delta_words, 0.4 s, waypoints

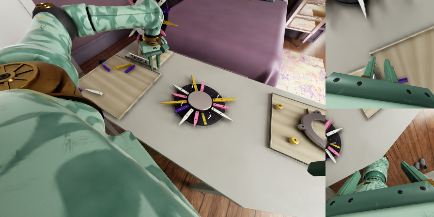R 281 199 -25, 0 100 0, 67 0 -74, 110. L -39 376 498, 0 100 0, -93 0 -36, 24. Base. Head 48 57. Camera 455, 0 84 54, 100 0 0

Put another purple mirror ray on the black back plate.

R right 0 tipaway 0 L left 141 away 42 ccw 11 B500500500
